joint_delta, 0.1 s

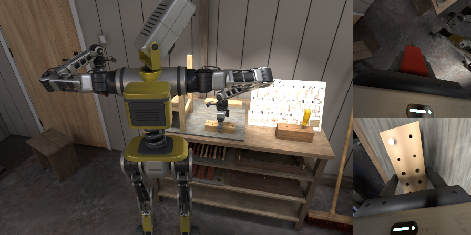R joints 75 72 -117 110 68 -53 148, 325 -345 804, 0 0 -100, 98 -20 0, 76. L joints 66 76 -51 119 -87 107 -19, 356 339 1076, 0 0 -100, -87 -50 0, 42. Torso joints 472. Base. Camera -871 -172 1620, 84 7 -53, 5 -100 -4

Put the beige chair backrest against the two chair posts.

R518521512522512474489500 L501500501500501502501490
